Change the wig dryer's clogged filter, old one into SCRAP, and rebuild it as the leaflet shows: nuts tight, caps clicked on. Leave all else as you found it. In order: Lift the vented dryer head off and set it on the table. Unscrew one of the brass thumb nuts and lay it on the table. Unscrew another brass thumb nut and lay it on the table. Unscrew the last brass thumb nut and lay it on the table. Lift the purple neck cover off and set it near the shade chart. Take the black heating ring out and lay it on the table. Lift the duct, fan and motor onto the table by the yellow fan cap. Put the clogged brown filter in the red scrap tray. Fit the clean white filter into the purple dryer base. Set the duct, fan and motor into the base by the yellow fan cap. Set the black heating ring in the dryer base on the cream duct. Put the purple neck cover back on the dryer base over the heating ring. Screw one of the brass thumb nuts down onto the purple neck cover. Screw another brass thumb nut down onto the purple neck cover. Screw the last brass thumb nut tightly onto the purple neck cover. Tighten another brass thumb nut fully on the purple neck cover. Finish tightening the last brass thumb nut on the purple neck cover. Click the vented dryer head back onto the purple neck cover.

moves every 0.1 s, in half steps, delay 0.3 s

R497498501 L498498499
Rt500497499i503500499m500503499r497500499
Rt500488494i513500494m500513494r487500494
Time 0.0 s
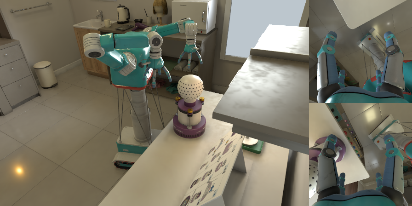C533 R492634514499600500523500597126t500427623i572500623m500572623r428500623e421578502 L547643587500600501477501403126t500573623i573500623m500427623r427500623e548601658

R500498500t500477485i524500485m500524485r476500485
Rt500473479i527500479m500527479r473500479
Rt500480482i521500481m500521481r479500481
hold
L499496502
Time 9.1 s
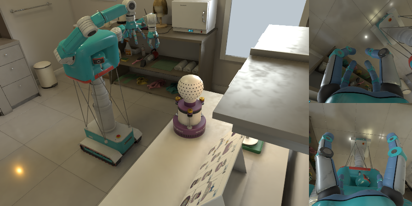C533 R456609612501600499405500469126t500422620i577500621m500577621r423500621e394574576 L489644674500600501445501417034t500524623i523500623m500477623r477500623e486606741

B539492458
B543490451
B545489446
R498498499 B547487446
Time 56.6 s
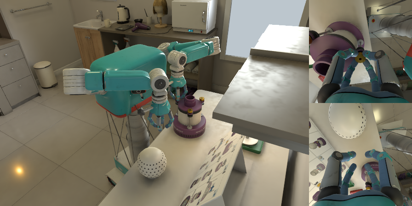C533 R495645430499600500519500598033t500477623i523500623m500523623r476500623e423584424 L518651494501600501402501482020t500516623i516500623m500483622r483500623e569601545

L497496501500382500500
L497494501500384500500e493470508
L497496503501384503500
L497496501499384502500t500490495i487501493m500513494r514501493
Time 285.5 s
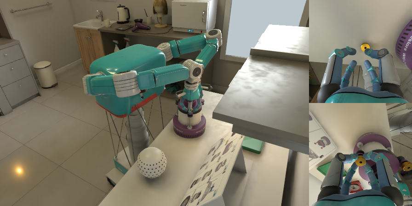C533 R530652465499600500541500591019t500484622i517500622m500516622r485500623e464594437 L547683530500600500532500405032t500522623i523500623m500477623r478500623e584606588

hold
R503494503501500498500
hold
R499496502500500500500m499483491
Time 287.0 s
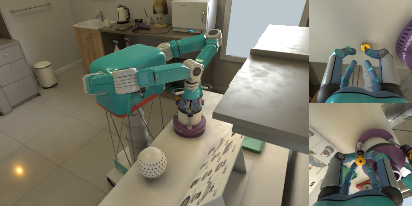C533 R531652465500600501532499595024t500480623i520500623m500518622r482500623e464594437 L547683530500600500532500405032t500522623i523500623m500477623r478500623e584606588

R497498501501380498500
R497498501500380500500
R499498502500382500500t500499500r498500500
R497498501499382497500m500501500
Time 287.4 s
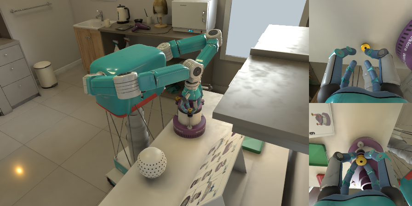C533 R531652465500600500448500585028t500479623i521500623m500521623r480500623e465599436 L547683530500600500532500405032t500522623i523500623m500477623r478500623e584606588

R497498501501382498500t500499500i501500501r498500500
R497496501501382498500t500499500
R499498502501382498500m500501500
R499498502499382497500t500499500r499500500
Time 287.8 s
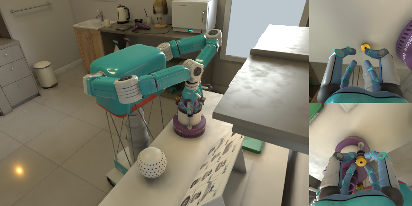C533 R531652465500600500401500513029t500479623i522500622m500521623r479500623e465602435 L547683530500600500532500405032t500522623i523500623m500477623r478500623e584606588

R497498501498382499500
R498496499500382500500
R499496502501382498500
R499498502501382498500
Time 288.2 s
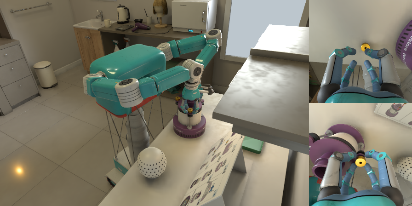C533 R531652465500600499427499432031t500478623i523500623m500522623r478500623e466605434 L547683530500600500532500405032t500522623i523500623m500477623r478500623e584606588

R497498501501382498500
R497498501501382498500
R497498501500382500500
R499498502500382500500
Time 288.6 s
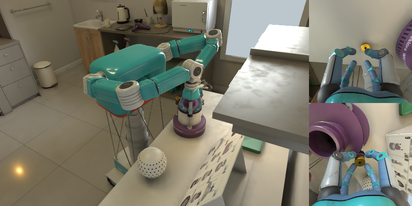C533 R531652465500600500506500400031t500478623i523500623m500522623r478500623e466608434 L547683530500600500532500405032t500522623i523500623m500477623r478500623e584606588

R499496502501382498500
R498496499501382498500
R498498499501380498500
R499498502501390498500
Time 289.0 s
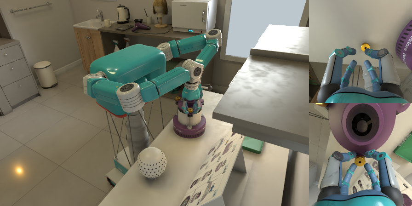C533 R531652466500600500581500441031t500478623i523500623m500522623r478500623e467610434 L547683530500600500532500405032t500522623i523500623m500477623r478500623e584606588

R499498502501430498500
R499496502498476499500
R497496501498496499500
hold
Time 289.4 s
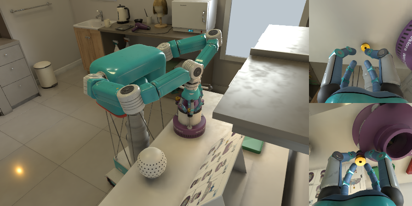C533 R531652465500600501599500511031t500478623i522500623m500522623r478500623e467612433 L547683530500600500532500405032t500522623i523500623m500477623r478500623e584606588

hold
R499496502500502500500t500504500i496500500m500497500r504500500
R499496502500504500500i495500500m500496500r505500500
R497496501500508500500t500504500i495500500r505500500
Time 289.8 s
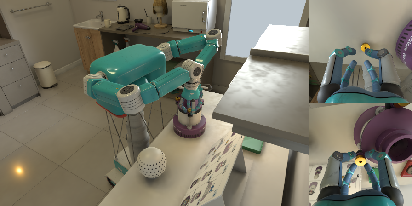C533 R531652465501600500599499513031t500478623i522500623m500522623r478500623e467612433 L547683530500600500532500405032t500522623i523500623m500477623r478500623e584606588

R497496501500516500500t500504500i495500500m500496500r505500500
R499496502500530500500t500505500i499500500m500496501r505500500
R499498502500548500500t500499500m500496500r505500500
R499498502499578502500t500502499i496500498m500499499r503500498e497488501
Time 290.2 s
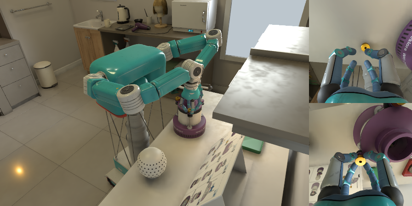C533 R531651465501600500600499506023t500482623i519500624m500518623r482500623e467612433 L547683530500600500532500405032t500522623i523500623m500477623r478500623e584606588

R499498502499604502500t500507497i488500495m500492496r510500495
R499498502500616500500t500513494i481500491m500485492r516500491
R499498502500618500500t500515493i479500489m500482490r521500489
R499496502499618502500r520500488
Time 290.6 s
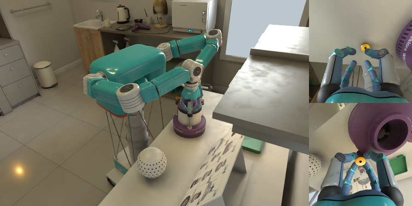C533 R531652465500600500588500453021t500482623i518500623m500517623r484500623e466610434 L547683530500600500532500405032t500522623i523500623m500477623r478500623e584606588

R501496503499618502500t500512494i483500491m500485492r517500490
R501496503500618500500
R499496502500618500500t500513493i481500490m500484491r519500489
R501496503500618500500m500483491r520500489
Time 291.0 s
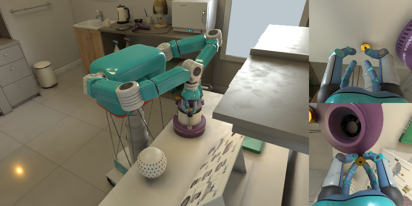C533 R531652465500600500520500402019t500484623i516500623m500516622r484500623e466608434 L547683530500600500532500405032t500522623i523500623m500477623r478500623e584606588

R501496503499618502500
R501496503499618502500
R502496501499618502500
R502496501498620499500
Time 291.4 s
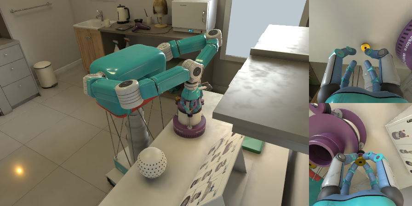C533 R530652465500600500437500422019t500484623i516500623m500516622r484500623e466606434 L547683530500600500532500405032t500522623i523500623m500477623r478500623e584606588

R501496503498620499500
R502496501500618500500
R502496501500618500500
R502496501500620500500
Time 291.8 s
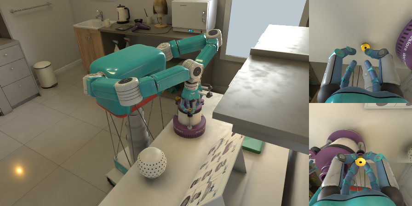C533 R530652466500600499400500500019t500484623i516500623m500516622r484500623e465603435 L547683530500600500532500405032t500522623i523500623m500477623r478500623e584606588

R502496501500620500500m500482490e498480506
R502496501500618500500
R501496503502618501500
R501494503502618501500
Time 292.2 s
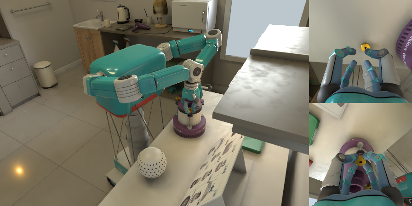C533 R531652465500600500437500578019t500484623i517500623m500516622r484500623e465599436 L547683530500600500532500405032t500522623i523500623m500477623r478500623e584606588

R501494503499618502500
R501494503499618502500
R501494503500610500500
R501494503501570498500
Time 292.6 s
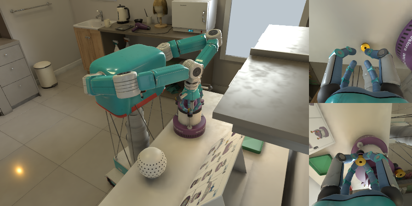C533 R530652465499600500520500598019t500484623i517500623m500516622r485500623e464596437 L547683530500600500532500405032t500522623i523500623m500477623r478500623e584606588

R501494503501524498500
R501494503500504500500
hold
Rt500510495i485500492m500487493r515500492
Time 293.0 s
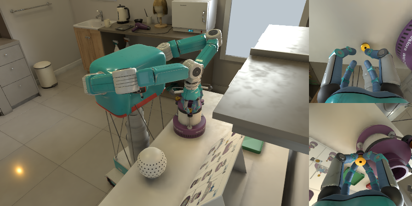C533 R530652465500600500566500575019t500484623i517500623m500516622r484500623e464593438 L547683530500600500532500405032t500522623i523500623m500477623r478500623e584606588

R501494503501494498500t500504498i495500498m500495498r505500498
R501494503501484498500t500499500i501500500m500501500r499500500
R501496503501468498500t500498500i502500500m500502500r498500500
R499496502500448500500t500497500i503500500m500503500r497500500
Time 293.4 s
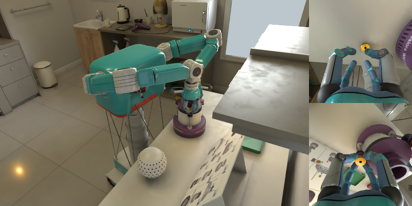C533 R531652465500600500566500575020t500483623i517500623m500516622r484500623e464593438 L547683530500600500532500405032t500522623i523500623m500477623r478500623e584606588

R499498502498418499500t500497500i503500500m500504500r496500500
R499498502499394497500
R497498501500384500500
R497498501500380500500
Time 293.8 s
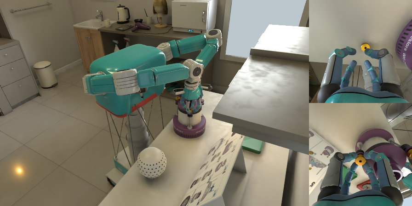C533 R531652466500600500532500595026t500479623i520500624m500519622r481500623e464595437 L547683530500600500532500405032t500522623i523500623m500477623r478500623e584606588

R497498501501382498500i501500500r498500500
R497498501501382498500m500502501
R498498499498380499500
R499496502498382499500i500500499
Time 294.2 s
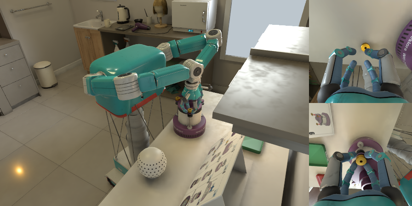C533 R531652466500600501448499585029t500478623i522500624m500521623r479500623e465599436 L547683530500600500532500405032t500522623i523500623m500477623r478500623e584606588

R499496502501382498500t500499500i500500499m500501500
R497498501501382498500
R497498501501382498500e501506498
R497498503500380500500
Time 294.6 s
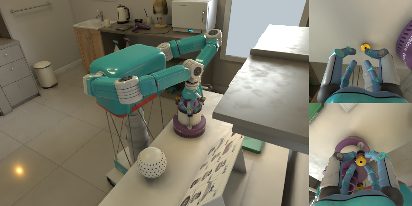C533 R531652465500600500401500513031t500478623i522500623m500522623r478500623e466603435 L547683530500600500532500405032t500522623i523500623m500477623r478500623e584606588

R497496501501382498500
R500498500501382498500
R500498500499382497500
R497498501499382497500
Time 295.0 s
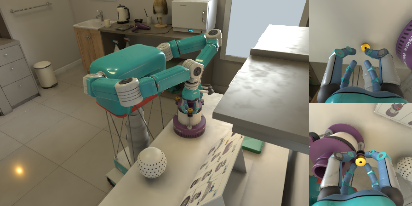C533 R531652466500600500427500431032t500477623i522500623m500523623r478500623e466605434 L547683530500600500532500405032t500522623i523500623m500477623r478500623e584606588

R497498501501382498500
R497496501500382500500
R499496502500382500500
R499498502501382498500
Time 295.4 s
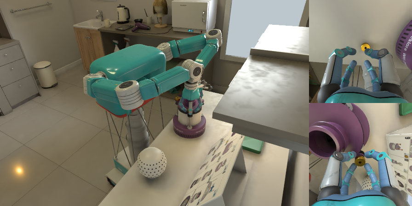C533 R531652465501600500507500400032t500477623i522500623m500523623r478500623e466608434 L547683530500600500532500405032t500522623i523500623m500477623r478500623e584606588

R499498502501382498500
R497498501501380498500
R497496501501380498500
R497498501499390497500
